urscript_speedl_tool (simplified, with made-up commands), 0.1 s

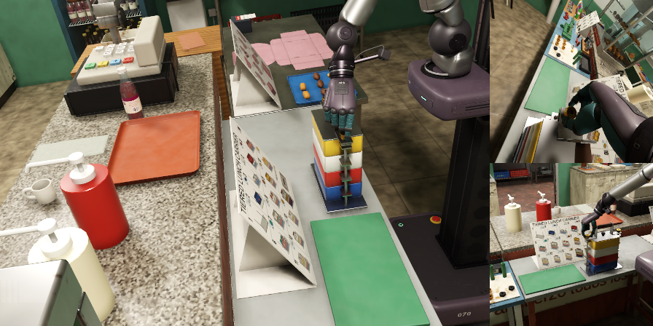R 180 620 990, 0 100 0, -20 0 -98, 12, tips 16 29 124, 15 67 126, 7 45 63, -10 43 56, -22 42 51. Base. Camera 872, -7 56 82, 99 13 0

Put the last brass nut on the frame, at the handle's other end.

speedl(in_tool([-0.003, 0.007, -0.001, 0.00, 0.00, 0.00]), a=5)
rq_move(203)
set_thumb([-0.011, -0.012, -0.001])
set_index([0.001, 0.010, -0.011])
set_middle([0.000, -0.010, 0.040])
set_ring([0.000, 0.000, 0.020])
set_little([0.010, -0.020, 0.020])
set_base([0.000, 0.000, 0.00])
